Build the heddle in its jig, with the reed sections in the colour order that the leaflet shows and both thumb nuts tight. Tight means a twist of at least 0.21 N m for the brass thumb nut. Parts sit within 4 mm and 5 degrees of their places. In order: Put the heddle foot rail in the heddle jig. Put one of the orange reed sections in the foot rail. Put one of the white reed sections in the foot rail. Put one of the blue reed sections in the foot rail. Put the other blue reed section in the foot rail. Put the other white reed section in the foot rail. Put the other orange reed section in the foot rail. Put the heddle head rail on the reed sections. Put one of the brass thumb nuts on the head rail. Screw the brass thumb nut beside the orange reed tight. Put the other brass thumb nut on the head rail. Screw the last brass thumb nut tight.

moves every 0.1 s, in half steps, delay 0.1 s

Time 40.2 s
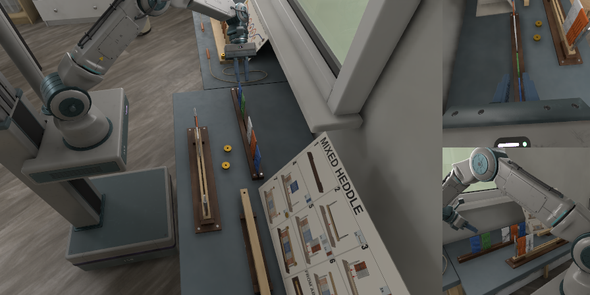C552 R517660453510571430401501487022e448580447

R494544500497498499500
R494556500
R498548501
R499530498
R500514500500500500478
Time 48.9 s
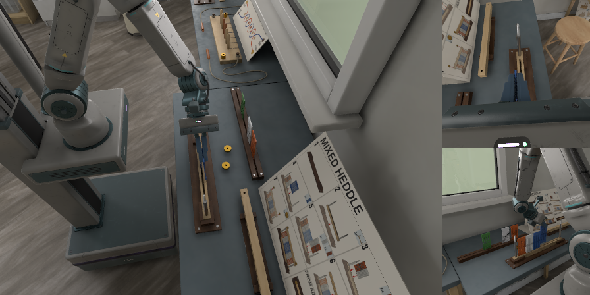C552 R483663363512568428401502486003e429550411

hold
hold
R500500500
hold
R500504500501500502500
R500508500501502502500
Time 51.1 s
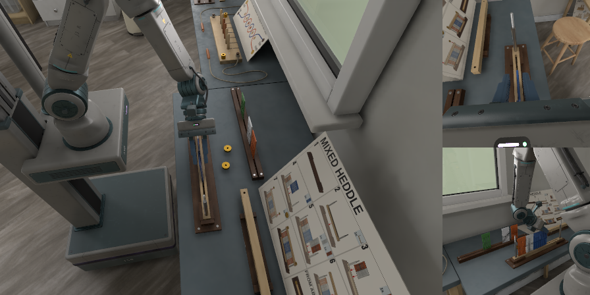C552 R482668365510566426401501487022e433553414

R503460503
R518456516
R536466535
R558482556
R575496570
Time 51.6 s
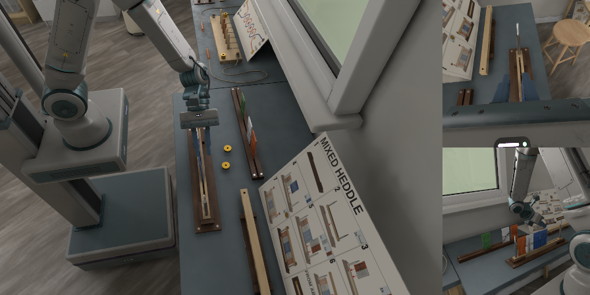C552 R485660369511566426401501487022e429550413

R583502580
R584504582
R583502580
R583502580
R580502577
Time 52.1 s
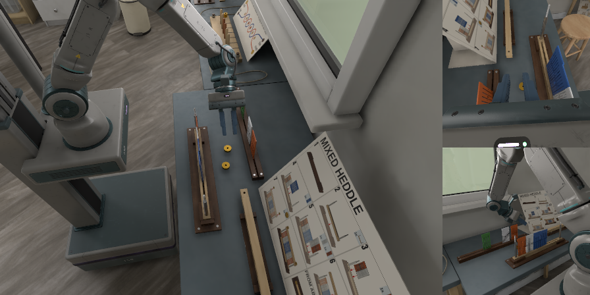C552 R506660389510566426401501487022e440559421

R572502569
R555502553
R536502535
R517500515
R506500504
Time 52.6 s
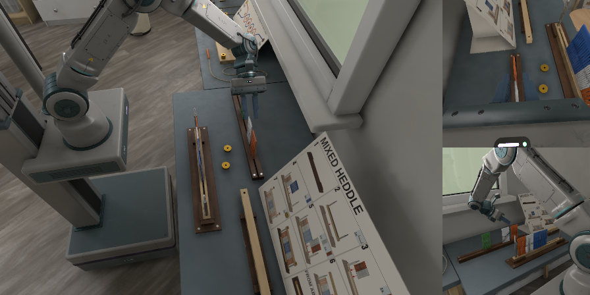C552 R522660405510566426401500487022e449569427

hold
hold
R498520501
R498542501499498498500
R498552501
R497546499
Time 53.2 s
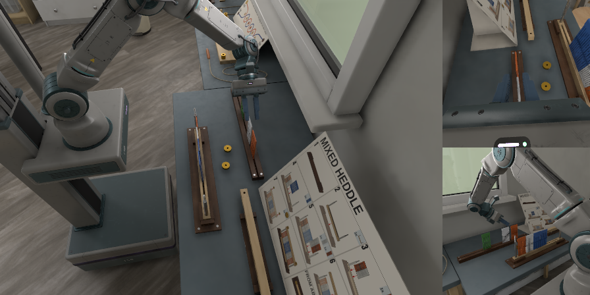C552 R523664405511566426401501486022e450572429

R497530499
R500514500500500500478
hold
hold
R500500500
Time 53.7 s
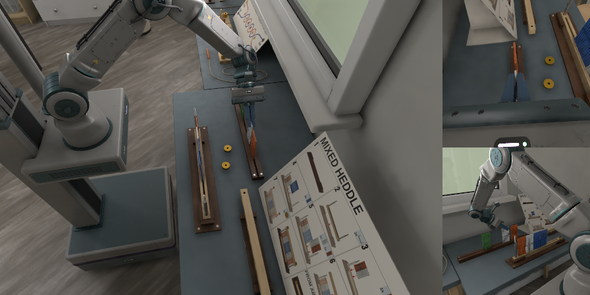C552 R523671405511566426401501486003e453575430

R500496500
R500478500
R498456496
R486450478
R474458453
R458468426501500502500
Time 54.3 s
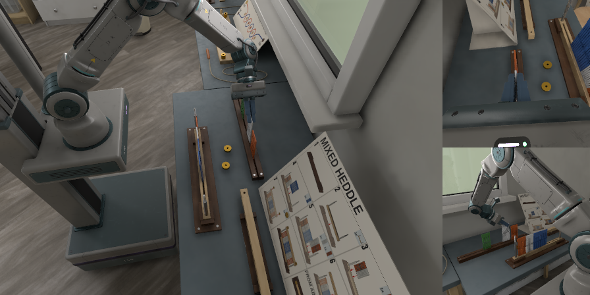C552 R522664404511566426401501486003e450570428

R448474407503500501500
R442482398
R442486397503502501500
R442494397
R439502395503500501500
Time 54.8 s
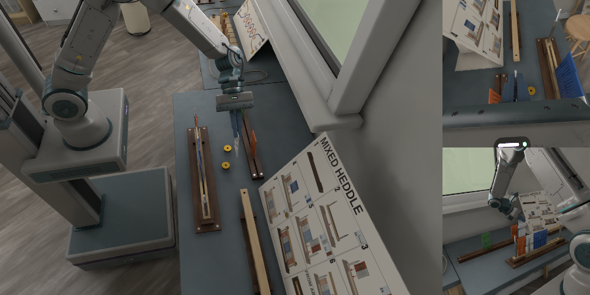C552 R509658380511567427401501486003e439558417

R440508397
R439512402503500501500
R434518419
R430520442e481486475
R444520469
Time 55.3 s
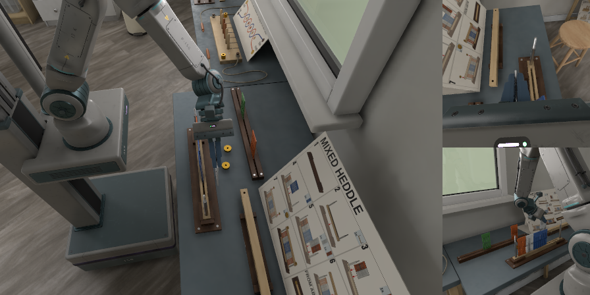C552 R492661355511569428401501486003e433552408

R462520488
R481514497
hold
hold
hold
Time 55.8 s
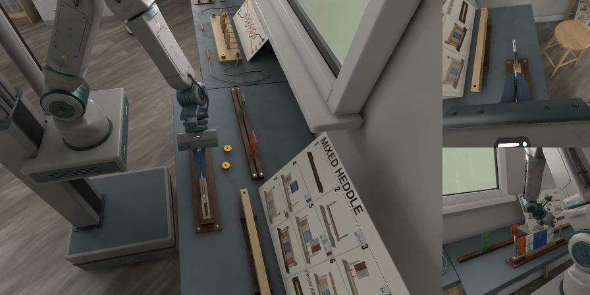C552 R483664351511568428401501486003e431551406

R500504500502500499500
R501508497
R501510497
R501512502
R499510507
R498506512498500501500
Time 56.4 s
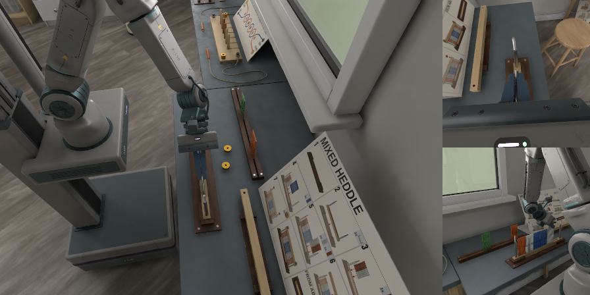C552 R484666350511569428401501486003e433552406

R499506509496500500500
R500508506495500498500
R499506503496500500500
hold
R500500500500500500500
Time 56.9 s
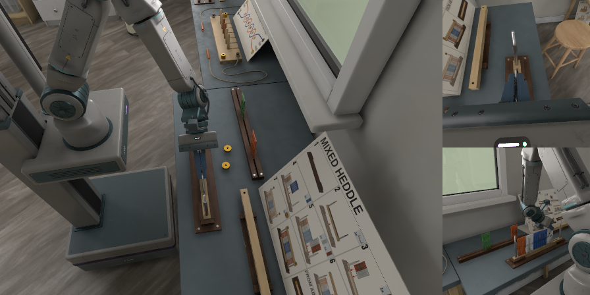C552 R483668352511566426401501486003e435553409

hold
R500500500500500500519
hold
hold
hold
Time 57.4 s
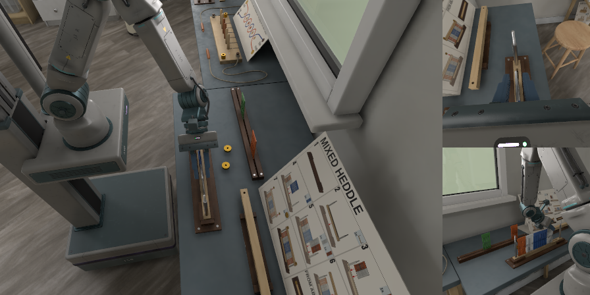C552 R483668353511566426401501486022e435553409

R500496500
R502474499
R507454506
R528454525
R554470547
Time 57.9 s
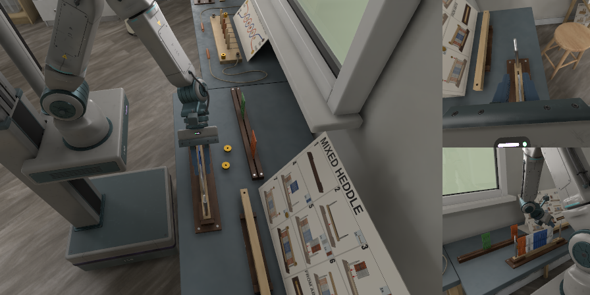C552 R484662353511566426401501486022e431551408

R581488568
R592498581502500499500
R598504589
R597504587
R596502585
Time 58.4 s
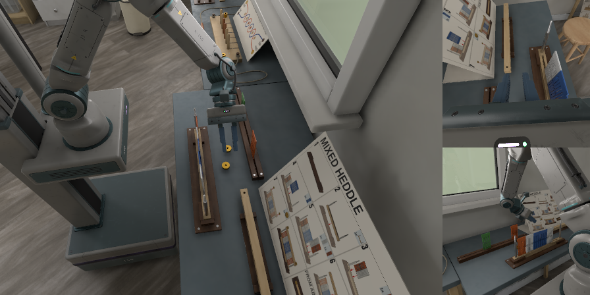C552 R506660373511567427401501486022e438556413

R590502580
R569502562
R548502543502500499500
R524500520
hold
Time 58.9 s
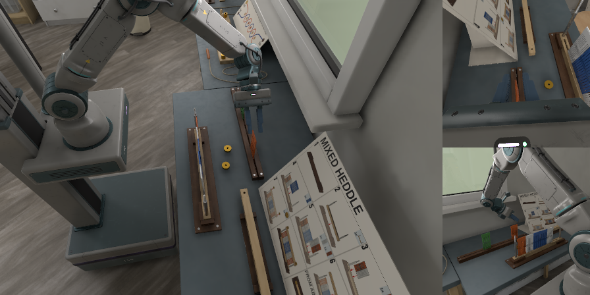C552 R524660389511568427401501487022e449567420

R500498500500498500500
hold
hold
R500522500
R500544500
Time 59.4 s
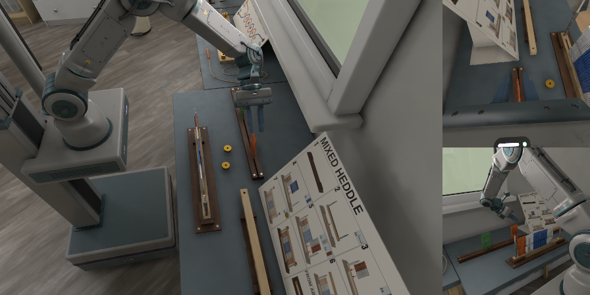C552 R525660389511568427401501486022e449567420

R500554500498500501500
R498548501
R498530501
R500514500500500500478
hold
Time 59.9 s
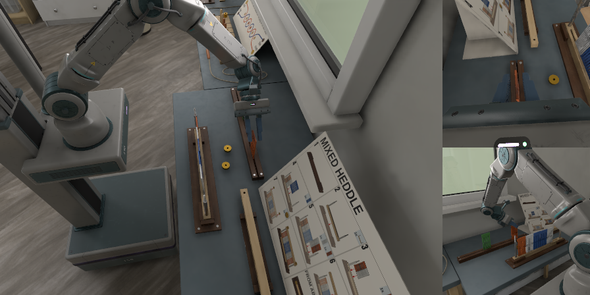C552 R525671389511567427401501486022e454573422

hold
hold
R500496500
R499474498
R497452493
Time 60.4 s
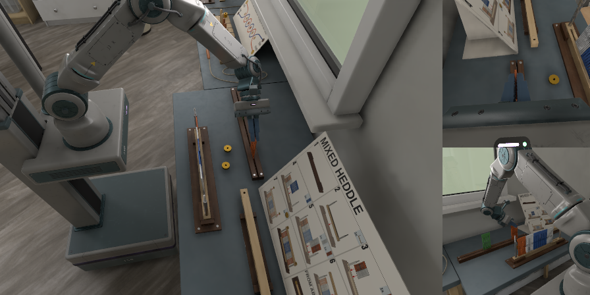C552 R525671389511567427401501486003e454573422

R481452469
R465470441503500501500
R448484411
R436490394503500501500
R429494387
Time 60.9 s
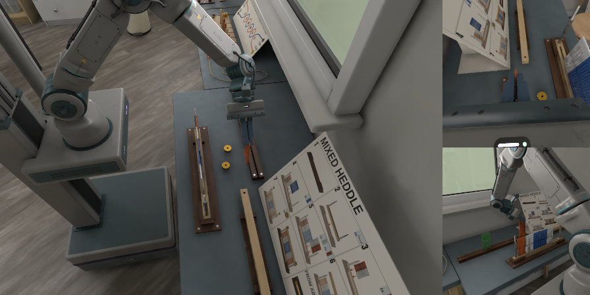C552 R516662375511568428401501486003e447564416

R429496387503502501500
R429496387503502501500
R428496391503500501500
R424500406
R423506426503500501500
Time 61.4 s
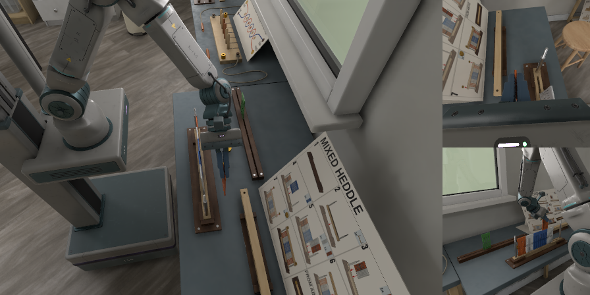C552 R498661346511570429401501486003e437555405

R436516455
R453520481
R477514497
R492504501
hold
